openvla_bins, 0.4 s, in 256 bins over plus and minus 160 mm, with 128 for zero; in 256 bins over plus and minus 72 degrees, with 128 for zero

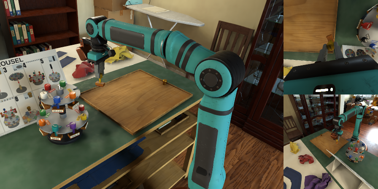R -199 -96 1087, -7 84 54, -45 45 -77, 22. Camera 1523, 7 -85 -53

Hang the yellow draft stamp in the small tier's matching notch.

106 146 54 125 161 148 1
